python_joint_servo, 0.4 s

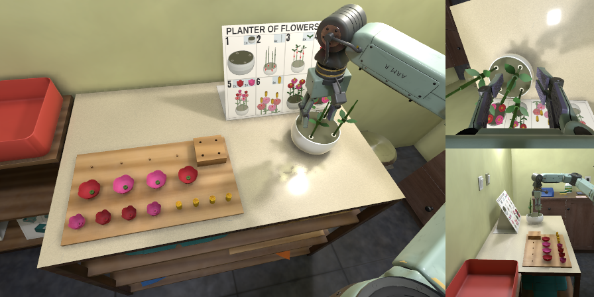R joints 51 107 -82 100 -79 103 -142, 722 -31 161, 0 -18 -98, -20 96 -18, 63. Torso joints 616. Base. Camera 229 197 629, 59 3 -81, 13 -99 6
arm.servo_j([0.883, 1.866, -1.436, 1.740, -1.374, 1.791, -2.475])
arm.gripper.move(0.063)
torso.move(0.616)
base.move(0.000, 0.000, 0.000)

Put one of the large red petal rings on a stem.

arm.servo_j([0.945, 1.812, -1.353, 1.717, -1.304, 1.752, -2.533])
